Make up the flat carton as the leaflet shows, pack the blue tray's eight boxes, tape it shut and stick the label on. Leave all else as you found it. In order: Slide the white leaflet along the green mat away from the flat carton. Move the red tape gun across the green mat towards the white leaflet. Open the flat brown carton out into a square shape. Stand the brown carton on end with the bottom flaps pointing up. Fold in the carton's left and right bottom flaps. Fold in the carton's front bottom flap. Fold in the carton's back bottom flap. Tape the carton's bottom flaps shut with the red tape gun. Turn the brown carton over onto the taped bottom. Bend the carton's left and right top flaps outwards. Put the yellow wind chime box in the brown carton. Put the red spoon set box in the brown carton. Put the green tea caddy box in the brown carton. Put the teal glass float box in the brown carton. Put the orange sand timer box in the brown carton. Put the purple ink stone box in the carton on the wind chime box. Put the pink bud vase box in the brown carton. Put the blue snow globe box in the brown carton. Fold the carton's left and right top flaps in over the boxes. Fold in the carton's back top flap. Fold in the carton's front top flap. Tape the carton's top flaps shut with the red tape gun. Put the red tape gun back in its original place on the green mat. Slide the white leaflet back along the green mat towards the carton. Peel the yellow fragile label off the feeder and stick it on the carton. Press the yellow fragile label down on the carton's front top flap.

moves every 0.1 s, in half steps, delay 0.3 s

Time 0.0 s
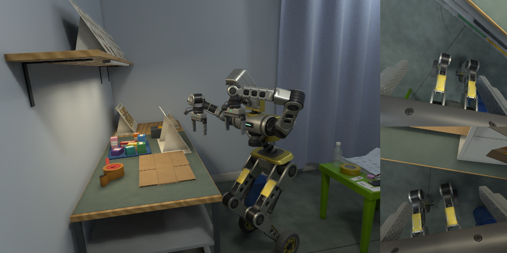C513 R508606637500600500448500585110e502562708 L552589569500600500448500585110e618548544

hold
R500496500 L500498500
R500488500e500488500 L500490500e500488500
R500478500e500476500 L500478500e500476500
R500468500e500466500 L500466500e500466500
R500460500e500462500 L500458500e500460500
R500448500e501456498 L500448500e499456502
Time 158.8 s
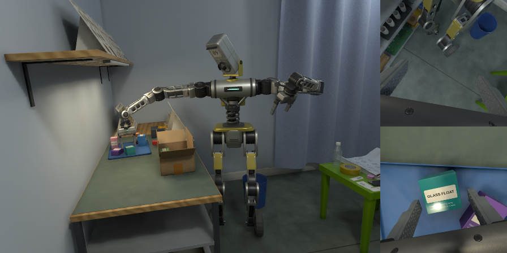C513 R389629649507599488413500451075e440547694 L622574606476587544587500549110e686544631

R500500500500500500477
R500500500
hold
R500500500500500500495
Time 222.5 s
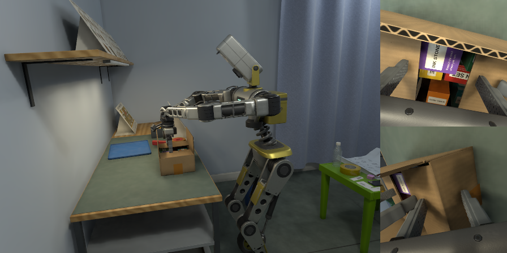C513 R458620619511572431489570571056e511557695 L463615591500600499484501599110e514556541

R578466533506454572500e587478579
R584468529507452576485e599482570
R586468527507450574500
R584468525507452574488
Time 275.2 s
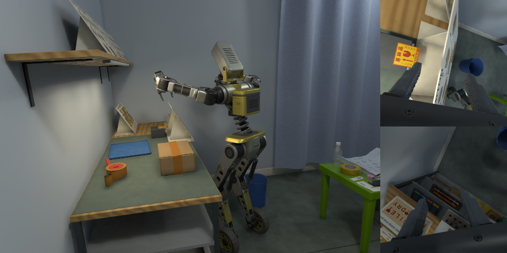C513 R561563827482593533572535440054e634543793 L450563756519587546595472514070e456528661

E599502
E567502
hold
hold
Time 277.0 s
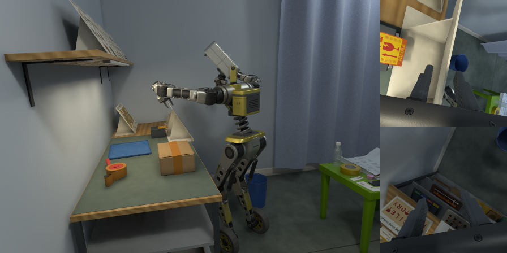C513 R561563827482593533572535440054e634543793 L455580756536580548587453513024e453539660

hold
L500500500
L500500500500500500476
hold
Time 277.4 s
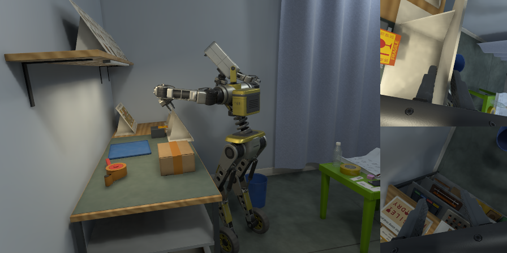C513 R561563827482593533572535440054e634543793 L458585756538579549586450514024e453540659

hold
hold
hold
hold
L505498487
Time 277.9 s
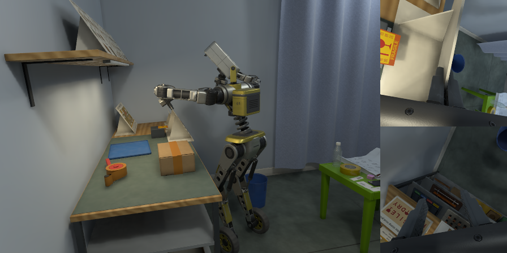C513 R561563827482593533572535441054e634543793 L458585756538578549586450513003e453540659

L510494469
L514492448
L514492436
L511494433
L510496431
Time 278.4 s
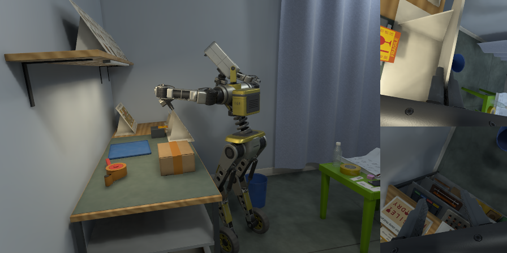C513 R561564827482593533572535440054e634544793 L460584752537579549586451514003e453540653

L510496429e509502433
L510498429
L512498430
L512500430
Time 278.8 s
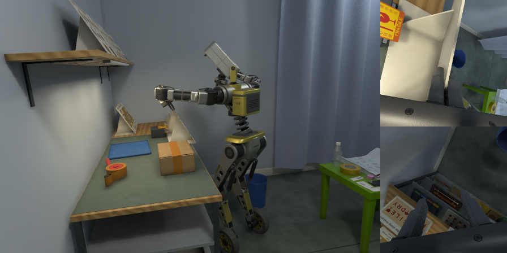C513 R561563827482593533572535440054e634543793 L462584738537579549586451514003e454542638

L510498431
L510498431
L509498433
L508500437
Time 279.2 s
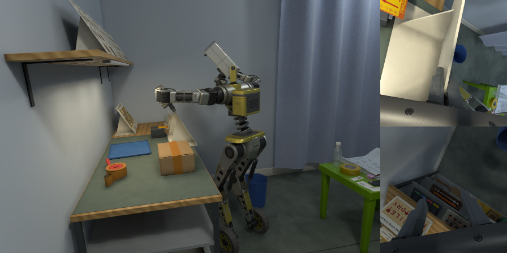C513 R561564827482593533572535440054e634543793 L465584723537579549586451514003e458545623

L506500442
L503500444
L497500445
L492500449
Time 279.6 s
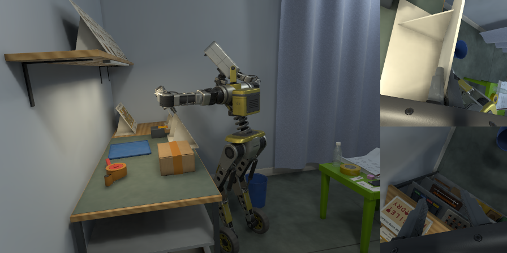C513 R561563827482593533572535440054e634543793 L467584709537579549586451514003e464549611

L481500457500498498500
L470500465500496498500
L460500473500496500500
L454500477500496500500
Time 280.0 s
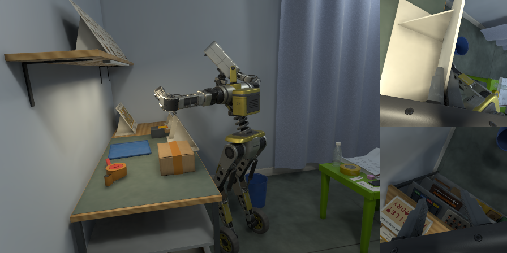C513 R561563827482593533572535440054e634543793 L466584698538579549586451514003e470553603

L455500481500496500500
L460502482500496498500
L464502485502496498500
L471502489500496500500
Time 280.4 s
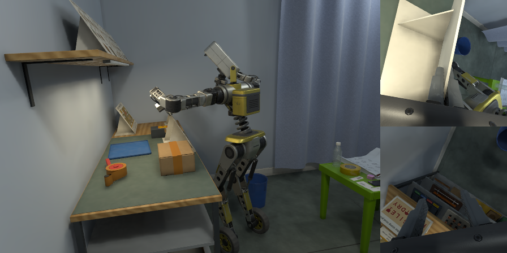C513 R561563827482593533572535440054e634543793 L457584692536579550585451516003e471553602

L482502493
hold
hold
hold
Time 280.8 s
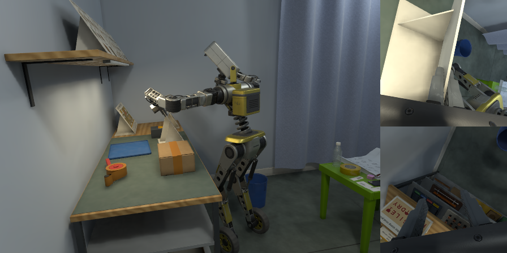C513 R561563827482593533572535440054e634543793 L451585689535578551585450518003e471553602

L500502500500500500527
hold
hold
hold
L494486499500500500515
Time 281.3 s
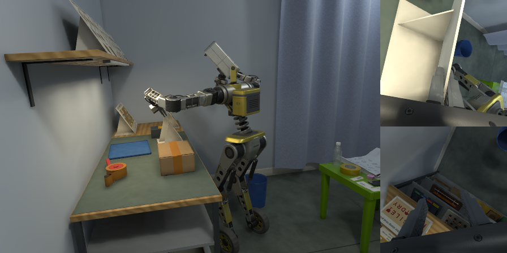C513 R561563827482593533572535440054e634543793 L450585689535578551585450518026e471553602

L481464496
L468440494
L464424495
L477430519496500509500
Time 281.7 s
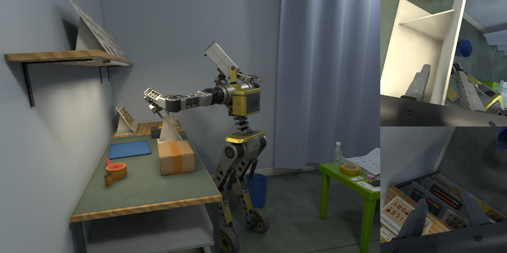C513 R561563827482593533572535440054e634543793 L449583688535578551585450518045e470552603

L499456564487498527500
L514476599480498541496
L518480611479496545500e460446584
L518482607481496545497e467438588
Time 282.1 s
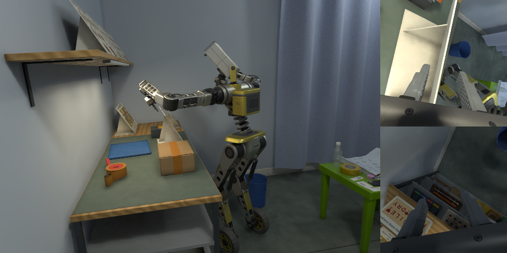C513 R561563827482593533572535441054e634543793 L443569690531581549587455520045e465548610

L516488601483496544500
L516504599480498543500
L515518595480498543500
L512532589478498543500
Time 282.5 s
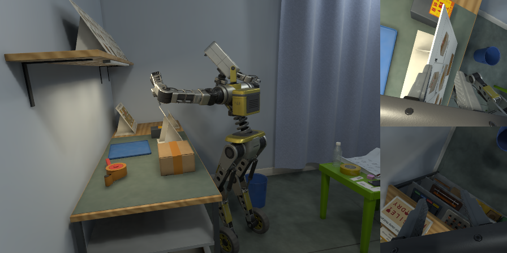C513 R561563827482593533572535440054e634543793 L446565713502593536596488526038e457536629

L512544581478498543500
L512558577478496543497e515478622
L511572573478496543497e523488624
L508580572478498543500e533504630
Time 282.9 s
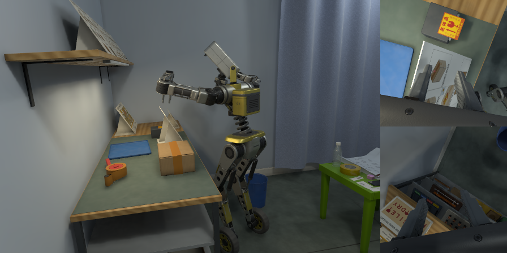C513 R561563827482593533572535440054e634543793 L449569733471594520594523527038e456528654

L508584570478498543500e543520632
L510582571478498541500e558532633
L512582571478498541500
L512580571478498543500
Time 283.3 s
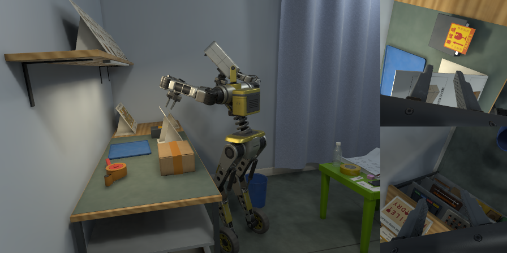C513 R561563827482593533572535440054e634543793 L451585749443582504580555522035e462528682

L510582569478498543500
L509562555482498534500
L506530527
hold
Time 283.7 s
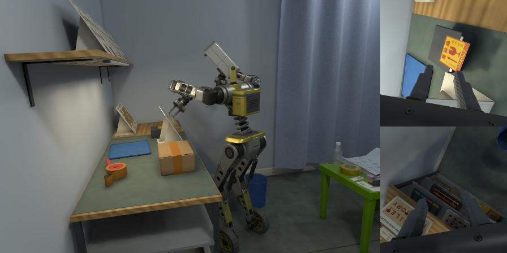C513 R561563827482593533572535440054e634543793 L453602764420560491559580512035e479542709

L497500496500500500500
hold
L489512498
L473528497
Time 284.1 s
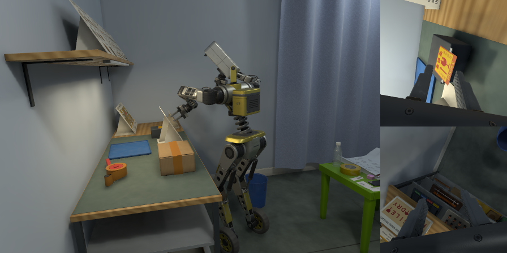C513 R561563827482593533572535441054e634543793 L454608769414550487549587508035e485548714

L458542494
L454546495
L458540496e490534490
L465528497e490530490
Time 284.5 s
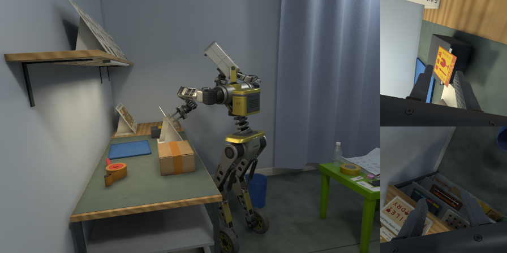C513 R561563827482593533572535440054e634543793 L451612769414550487549587508035e484552713

L471522496
L471518496
L477510497500502500465
L489498498
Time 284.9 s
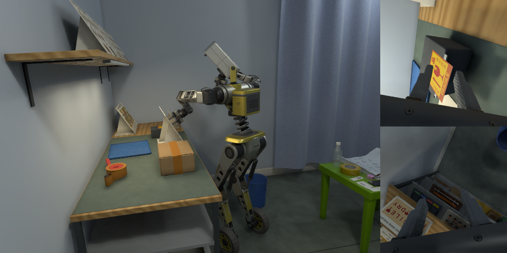C513 R561563827482593533572535440054e634543793 L442619768414550487549587508035e482558712

L498492500500500500500
hold
L502492500509498502500
L502490500523498503500
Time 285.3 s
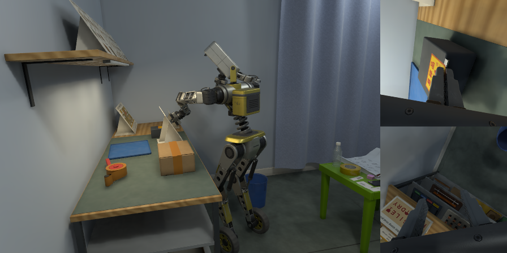C513 R561564827482593533572535440054e634543793 L438621767414550487549587507000e481559711

L502490498534500505500
L502488498540498508500
L501488496542498508500
L501488496542498508500
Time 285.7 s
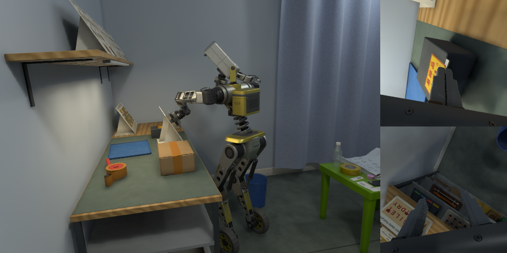C513 R561564827482593533572535440054e634543793 L438620767414551493549586517000e477556708

L501486496534498505500
L501484496519498504500
L502480498
L504476499496500503500
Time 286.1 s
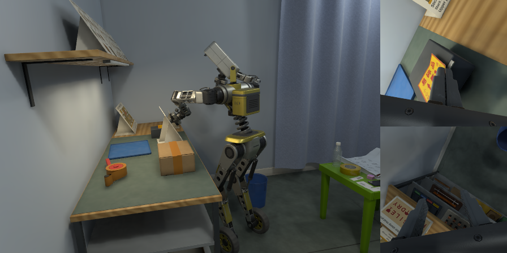C513 R561564827482593533572535440054e634543793 L438619767412546508545579542000e472555702

L506466499494500501500
L506464499
L515440501
L529418504
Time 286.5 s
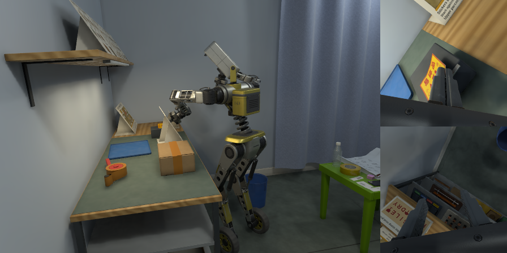C513 R561563827482593533572535440054e634543793 L439614766411544510544577546000e471552701

L538402505e503440495
L537394503e507436496
L532396496494506499500e501434484
L524402487485516497500e494434471
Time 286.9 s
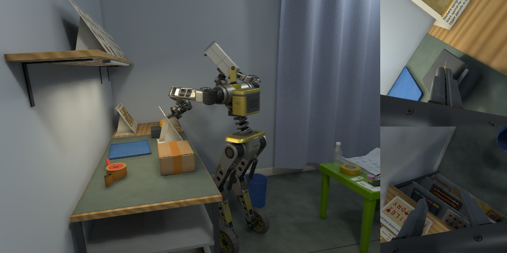C513 R561563827482593533572535440054e634543793 L443600767411545509544578545000e470543700

L514408479476526495500
L507414474468534492500
L502418469466538493500
L500418467466540493500
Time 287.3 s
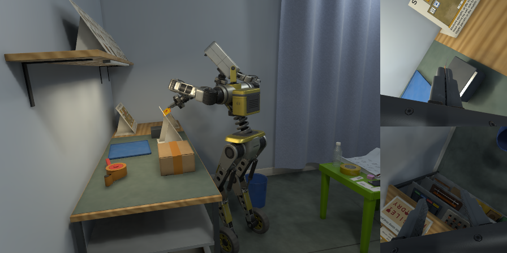C513 R561563827482593533572535440054e634543793 L449579765413547513548580536000e469528694

L499418464463542491500e486450421
L499416464463542491500
L500434471472532493500
L499470486
